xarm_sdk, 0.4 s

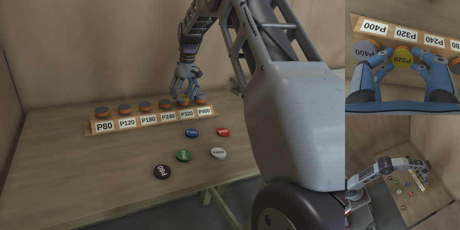R 959 -167 79, 0 0 -100, -23 97 0, 37, tips 19 -26 146, 18 26 146, -18 27 145, -18 -27 145. Camera 223 207 465, 79 -35 -50, -38 -92 6
arm.set_servo_cartesian([959.2, -167.4, 78.8, 179.9, 0.1, -167.0])
arm.set_gripper_position(247)
arm.move_thumb(19.1, -26.2, 145.5)
arm.move_index(18.4, 26.5, 145.6)
arm.move_middle(-18.4, 26.6, 145.4)
arm.move_ring(-18.4, -26.9, 145.5)

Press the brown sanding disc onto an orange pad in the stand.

arm.set_servo_cartesian([944.8, -175.3, 96.6, 179.9, 0.1, -166.7])
arm.set_gripper_position(442)
arm.move_thumb(18.1, -41.4, 146.8)
arm.move_index(18.4, 39.7, 146.1)
arm.move_middle(-18.4, 41.7, 146.6)
arm.move_ring(-18.4, -41.0, 146.5)
